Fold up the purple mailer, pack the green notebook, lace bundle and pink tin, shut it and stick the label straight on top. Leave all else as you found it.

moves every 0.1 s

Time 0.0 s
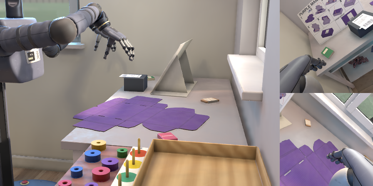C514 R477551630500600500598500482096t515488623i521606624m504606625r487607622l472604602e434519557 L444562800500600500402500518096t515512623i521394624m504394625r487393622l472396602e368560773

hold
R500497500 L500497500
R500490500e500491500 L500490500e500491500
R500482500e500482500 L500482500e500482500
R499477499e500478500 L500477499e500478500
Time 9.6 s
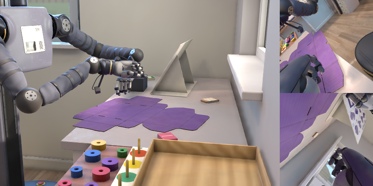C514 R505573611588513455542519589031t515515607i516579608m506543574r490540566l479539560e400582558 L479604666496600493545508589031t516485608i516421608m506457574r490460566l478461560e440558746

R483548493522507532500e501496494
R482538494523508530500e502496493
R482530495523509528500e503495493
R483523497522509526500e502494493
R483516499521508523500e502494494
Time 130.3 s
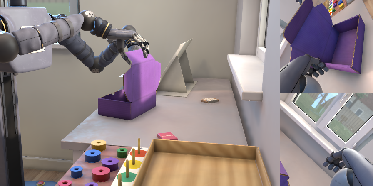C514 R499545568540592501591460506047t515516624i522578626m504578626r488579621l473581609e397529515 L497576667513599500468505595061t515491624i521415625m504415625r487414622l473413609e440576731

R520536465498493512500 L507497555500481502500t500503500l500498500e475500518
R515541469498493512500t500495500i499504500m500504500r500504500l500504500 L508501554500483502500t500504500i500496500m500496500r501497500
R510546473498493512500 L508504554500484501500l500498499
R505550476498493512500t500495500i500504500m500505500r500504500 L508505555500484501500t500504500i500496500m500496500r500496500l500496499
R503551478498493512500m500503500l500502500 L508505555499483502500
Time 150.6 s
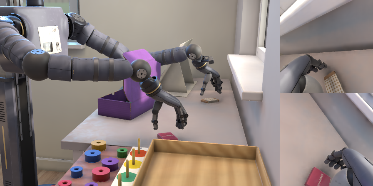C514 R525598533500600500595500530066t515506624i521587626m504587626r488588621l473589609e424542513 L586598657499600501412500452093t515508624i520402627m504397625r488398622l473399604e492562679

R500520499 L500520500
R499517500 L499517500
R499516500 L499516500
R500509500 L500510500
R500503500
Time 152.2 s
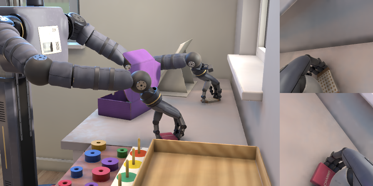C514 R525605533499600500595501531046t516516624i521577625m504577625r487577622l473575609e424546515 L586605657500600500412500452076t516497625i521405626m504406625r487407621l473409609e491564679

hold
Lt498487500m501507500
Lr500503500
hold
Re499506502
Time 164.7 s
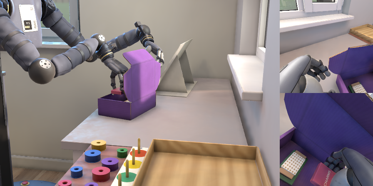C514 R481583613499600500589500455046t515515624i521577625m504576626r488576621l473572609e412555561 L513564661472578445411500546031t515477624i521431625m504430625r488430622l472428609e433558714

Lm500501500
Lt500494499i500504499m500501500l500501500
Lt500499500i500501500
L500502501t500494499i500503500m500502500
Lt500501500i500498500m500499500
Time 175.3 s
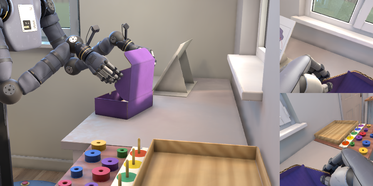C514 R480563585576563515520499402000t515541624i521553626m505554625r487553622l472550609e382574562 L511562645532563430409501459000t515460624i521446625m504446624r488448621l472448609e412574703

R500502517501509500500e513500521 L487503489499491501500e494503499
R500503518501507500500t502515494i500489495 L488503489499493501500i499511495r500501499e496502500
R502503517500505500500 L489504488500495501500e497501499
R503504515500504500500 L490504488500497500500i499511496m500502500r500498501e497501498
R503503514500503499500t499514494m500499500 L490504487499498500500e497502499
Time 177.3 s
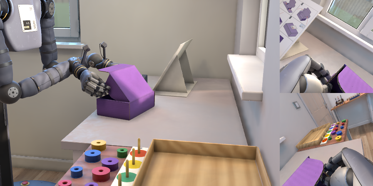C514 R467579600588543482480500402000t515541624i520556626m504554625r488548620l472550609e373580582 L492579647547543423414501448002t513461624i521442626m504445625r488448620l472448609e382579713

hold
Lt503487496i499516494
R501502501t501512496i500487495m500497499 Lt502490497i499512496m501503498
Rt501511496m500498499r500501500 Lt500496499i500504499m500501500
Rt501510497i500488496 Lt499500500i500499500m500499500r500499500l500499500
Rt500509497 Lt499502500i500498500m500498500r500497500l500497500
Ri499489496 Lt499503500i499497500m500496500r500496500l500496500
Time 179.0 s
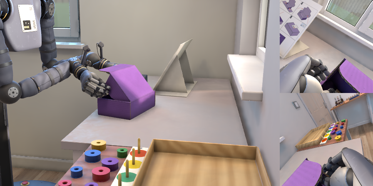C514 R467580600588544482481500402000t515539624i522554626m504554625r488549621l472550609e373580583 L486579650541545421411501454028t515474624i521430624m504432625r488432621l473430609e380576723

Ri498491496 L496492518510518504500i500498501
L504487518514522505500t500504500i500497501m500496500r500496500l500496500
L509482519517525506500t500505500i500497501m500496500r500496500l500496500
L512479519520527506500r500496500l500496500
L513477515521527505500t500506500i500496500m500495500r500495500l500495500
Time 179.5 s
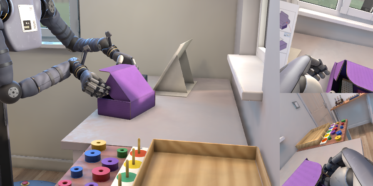C514 R467580600588544482480500402000t515539624i521554625m504554625r488549621l472550609e373580583 L486573660503569428400499494039t515480624i521426625m504426625r488426621l473424609e407545755

L511476508521527505500t500503500i500498500m500497500r500497500l500497500
L508473492521524503500t500508500i500492500m500492500r500492500l500493500
L504470476521521501500t500503500i500497500m500498500r500497500l500497500
L502470466521519500500t501510500i500490500m500491500r500490500l500491500
L501471462520517500500t501502500i500498500m500498500r500498500l500498500
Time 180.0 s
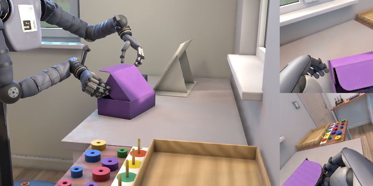C514 R467580600588544482480500402000t515539624i521554625m504554625r488549621l472550609e373580583 L488559655475590465407487534054t515488624i521418625m504419625r488418622l472415610e433534745

L496478461518514497500t500510500i500491500m500490500r500491500l500494499
L489487461514510494500t500502500i500498500m500498500r500498500l500498500
L481498462509505490500t500508500i500493500m500492500r500492500l500493498
L476507463505502487500t500503500i500497500m500497500r500497500l500497499
L474511464503501486500t500506500i500494500m500494500r500494500l500495498
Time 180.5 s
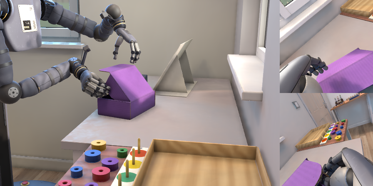C514 R467580600588544482480500402000t515539624i521554625m504554625r488549621l472550609e373580583 L481554635485598491411491545073t515497625i521409626m504409625r488408622l473409608e448533724

L475510465502501487500
L484506477501501492500
L494503492
L499501500
hold
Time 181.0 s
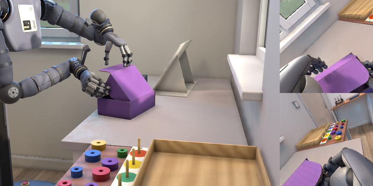C514 R467580600588544482480500402000t515539624i521554625m504554625r488549621l472550609e373580583 L475557625497600493411501546080t515501624i521406626m504406625r488405622l473405607e449536717

Rt500508498i499493498
Rt500503499i500497499 L501505501
Rt500499500i500501500m500501500r500501500l500501500 L502511503
Rt500498500i500502500m500502500r500502500l500502500 L502513504500499500500
Rt500497500i500503500m500504500r500504500l500504500 L502512504
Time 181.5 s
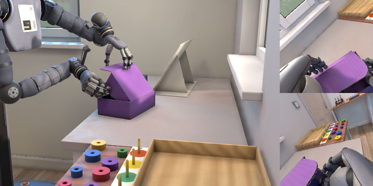C514 R467580600588544482481500402002t515537624i521555625m504555625r488550621l472551609e373580583 L475561626497600493411501546080t515501624i521405626m504405625r488405622l473405607e448538718

Rt500496500i500504500m500505500r500505500l500505500 L500508503
R499499500t500498500i500503500r500508500l500506500
R491499504500497500500t500491500i500509500m500510500r500514500l500514500 L500500500
R483500508500493500500t500498500i500503500m500503500r500506500l500507500 Lm501501500
R479499506500489502500t500492500i500508500m500508500r500509500l501508500
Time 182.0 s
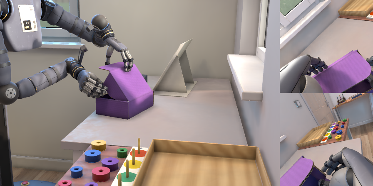C514 R464580602589544487486500401018t515530625i521563625m504564625r488564621l473564609e369581581 L476563627497600493411501546081t515501624i521405626m504405625r488405622l473405607e447539719

R479497501500486505500t500498500i500502500m500501500r500502500l500504500 Lm500502500
R482496493500482511500t500494500i500506500m500505500r500506500l500507500 Lm500502500
R487495484499480517500
R493496478497480521500t500497500e498492461
R499498476495479524500t500502500i500499500m500499500r500498500l500498500e509489461
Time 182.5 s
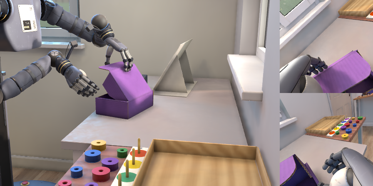C514 R455579597575565514519499402029t515525624i521569625m504569625r488570621l473571609e361579564 L475563627497600493411501546080t515501624i521405626m504406625r488405622l473405607e447538719

R512500476491479519500t500507499i500497500
R524503477489478511500t500503500m500497500r499498500
R533504478488478506500t500504500i500495500m500495500r499496500l500496500
R538504479487478504500t500502500i500498500m500499500r500494500l500495500e521478463
R540505480487478503500t500501500i500498500m500498500r500498500l500498500e523476466
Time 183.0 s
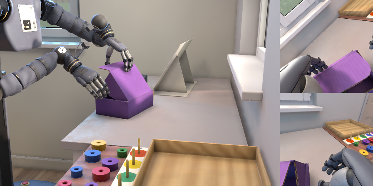C514 R467581585550583524558488420019t515530624i521564625m504565625r487564621l473566609e371570543 L475563627498600493411501546080t515501624i521405626m504406625r488405622l473405607e447538719

R540505481488478503500t500504500i500495500m500495500r500495500l500495500e522475470
R540505483488478503500r500495500l500495500e523476476 Lm499501500
R539506486488478503500t500504500i500494500m500495500l500495500e524476481
R535507493489475501500t500504500i500494500m500495500r500495500l500495500
R532509503490471498500t500504500i500494500m500495500r500495500l500495500
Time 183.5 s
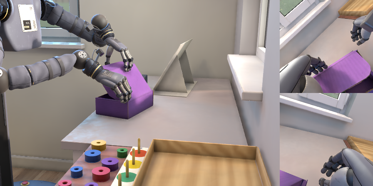C514 R488584577536591523587477456008t515535624i521557626m504558626r487557621l473559609e383557530 L476563627498600493411501546080t515501624i521405626m504406625r488405622l473405607e447538719

R529511512491469496500t500504500i500494500m500494500r500495500l500495500 Lm500501500
R526511518493468496500t500504500i500495500m500494500r500495500l500495500
R524511521493468496500t500504500
R522511522494469495500t500505500
R516509519496475496500t500504499i500497499m500498499 Lm501501500
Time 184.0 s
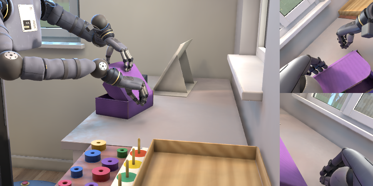C514 R502590587527592528593468516000t515540625i521552626m504551626r487551622l473553609e398543527 L476563627498600493411501546080t515501624i521405626m504406625r488405622l473405607e447538719

R509506514498484497500t500506498i500495498e525472500
R505505513500488498500t500503499i500497499e521477502
R503504513501489498500t500504499i499497499e519480504
R504504512500490498500e516486507
R505504511500490498500e511499510
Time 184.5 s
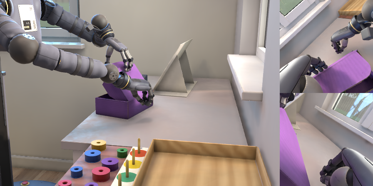C514 R505592594524591533585464539000t515541624i521552626m504550625r487551622l473553609e410531529 L475563627497600493411501546080t515501624i521405626m504406625r488405622l473405607e447538719

R505504516500487498500t501503499e504519517
R505505522501483498500e501531526
R504507524502481497500
R502506521502484496500 Lm499501501
R497504515501491497500
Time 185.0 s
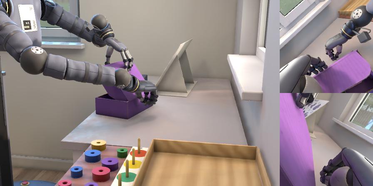C514 R508595605517589542568459560000t515541624i521551626m504550625r487551622l473553609e413543543 L476563627497600493411501546080t515501624i521405626m504406625r488405622l473405607e447538719

R494502508
Lm500501500
hold
hold
hold
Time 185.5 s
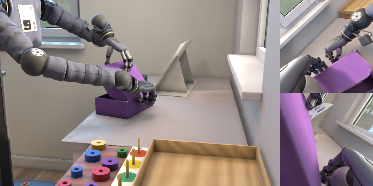C514 R506596607517589542566458562000t515541624i521551626m504550625r487551622l473553609e412544543 L476563627497600493411501546080t515501624i521405626m504406626r488405622l473405607e447538719

hold
Lm500501499
hold
hold
hold
hold
hold
hold
Lm500501501
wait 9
Lm501501500
hold
hold
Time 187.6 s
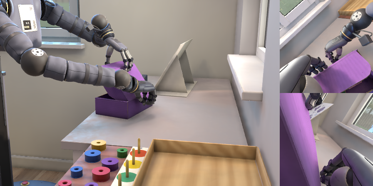C514 R506595607517589542566458562000t515541624i521551626m504550625r487551622l473553609e412544543 L476563627497600493411501546080t515501624i521405626m505406625r488405622l473405607e447538719

Lm500501499
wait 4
Lm499501501
hold
hold
L496510503498500495500
L491519506495500490500
L488523507494500489500
L489522507494500489500i500501500
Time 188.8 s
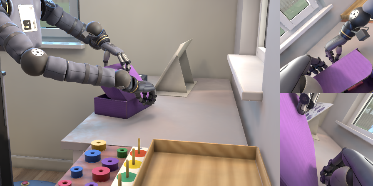C514 R506595607517589542566458562000t515541624i521551626m504550625r487551622l473553609e412544543 L473569628509599487412514545082t515502624i521405625m504405625r488405622l473405607e441543725

L495518503494500490500e483511515
L502513499495499491500m500503500
L506512497495499491500t500497500i500502500
L507513497495499490500m501504500r500501500
L507513497496499491500t500496500i500503500
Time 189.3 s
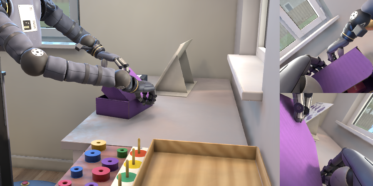C514 R506595607517589542566458562000t515541624i521551626m504550625r487551622l473553609e412544543 L474575628529593477417536541082t515502624i521405625m504405625r488405622l473405607e433549730

L507513497496499493500t499496501
L509512496
L511512494
Rt501503499 L513512493500500500500t500494501i499503501m499505501
L513512493i499504501
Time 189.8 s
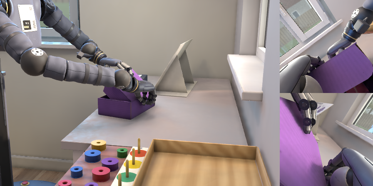C514 R506595607517589542566458562000t514541624i521551626m504550625r487551622l473553609e412544543 L479579625537589473420545539085t514504624i521404625m504403625r488404621l473405607e431553728

L513512494503500505500t501492502
L512510494506500511500i500505501m500507501e518489488
L512509494508501516500t502492501i500506501r500503500
L510509495509501517500t501494501i500505501m500503500r500502500l500503501
L504509498508501516500t500491501i500507501m500504500
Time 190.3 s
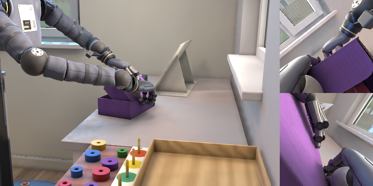C514 R506595607517589542566458562000t514541624i521551626m504550625r487551622l473553609e412544543 L485582622521596481414528544083t515500625i521403625m504402625r488404621l473406608e439548722

L499508500507501514500t499489501i500510501m500506500r500504501
L497508502507500513500t499490500r500504501
Rt501504499 L496509503507500512500t499496500i500508501m500505500r500503501l499497499
L496511503506501511500t500498500i500506501m500503501
L496512503504501509500i500504501m500503501r500501500l499498499
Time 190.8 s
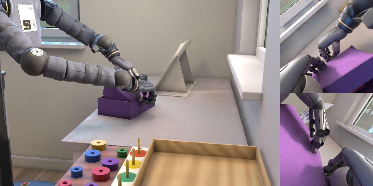C514 R506595607517589542566458562000t514541624i521551626m504550625r487551622l473553609e412544543 L484583623505599490412509546081t514498624i521403625m504401624r488404622l473410609e444544718

Rt501503499 L495514503504500508500t500497501i500502501m500502501r500501500l500501500
L495515503504500509500t500499500i500499500m500501500r500499500l500499500
L495514503505500509500t500499500i500499500m500501500r500498500l500496499
L496515503505500509500m500502501
L497514502504500509500t500498501i500500501m500502501r500499501l500496498
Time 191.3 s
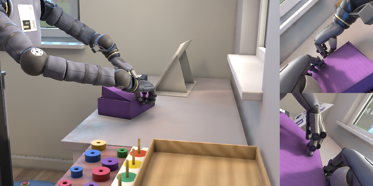C514 R506595607517589542566458562000t514541624i521551626m504550625r487551622l473553609e412544543 L482585624498600494412501547094t514505624i521398624m504394623r488400621l473409608e444544718

L497513502504500509500t500500501i500499501m500501502r500498501l500493497
L498513502504500509500t501503500m500500503r500494500l499489495
L498511502504501509500i500499500m501501503r500496500l499492496
L497508502504501508500t501506499i500497499m501502503r500496500l499494497
L497511502504500507500
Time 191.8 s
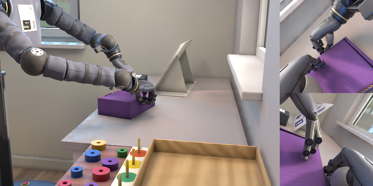C514 R506595607517589542566458562000t514541624i521551626m504550625r487551622l473553609e412544543 L481586624490599498412492548096t515510623i521396625m503391624r487394622l472398603e445543716

L497512502503500506500m501504503
Lm501505503
Lm501506503
Lm501507503
hold
Lm501508503
hold
Lm501509503
Lm502509504
Lm502510504
hold
Lm501511503
hold
Lm501511502
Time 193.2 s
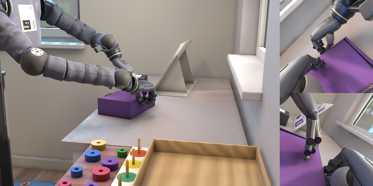C514 R506595607517589542566458562000t514541624i521551626m504550625r487551622l473553609e412544543 L481586624490599498412492547096t515512623i521394624m504392625r487393622l472396602e446543716

Lm501512502
hold
hold
Lm501512503
L496513502
Lm501513503
hold
hold
Lm501514503
hold
hold
hold
Lm501515503
hold
hold
hold
Lm501515503
Lm501516503
hold
hold
hold
Lm501516503
hold
Lm501517503
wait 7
Lm500516502
hold
hold
Rt501504499 Lm500514503
hold
hold
Rt501503499 Lm500513503
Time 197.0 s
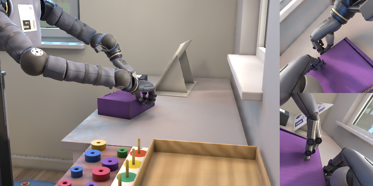C514 R506595607517589542566458562000t515541624i521551626m504550625r487551622l473553609e412544543 L481586624490599498412492548096t515512623i521394624m504395625r487393622l472396602e446543715

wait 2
Lm500512503
Rt501504499
hold
R501500500 L496512503t500499500i500501500r500501500
R504486499500499500500t501503499 L496499505
R508469498499499501500 L496483508502499505500t500498501i500504502m501510502r500503500l500502501e506488504
R505463497497504504500 L496480520500498499500t500497501m500501499r500504500
R498467496495511507500e508453474 L493487534498497493500t500496501m500494497r500501500l500499500
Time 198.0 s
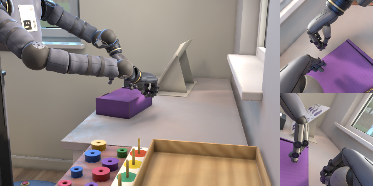C514 R508585606516590540568461562000t515541624i521551626m504550625r487551622l473553609e415537539 L480581629489599499412490546094t515510624i521397625m504404627r487396622l472398603e446540720

R493475495494514508500t501504499e510444476 L490497538497497491500t500495501i500502501r500506500l500504502
R490484495494514508500 L492499533497498492500t500492502i500504501m500499499r500505500
R489491495494514509500e505456490 L494500527498498493500t500497500i500504500m500502500r500503500l500502501
R488493494494515510500t501503499e500475493 L495500527498498493500t500497501i500499500m500501501r500503500l499500500
R482495493493518512500e496495494 L493501534498497491500t499500499m500503500r500503500l499501500
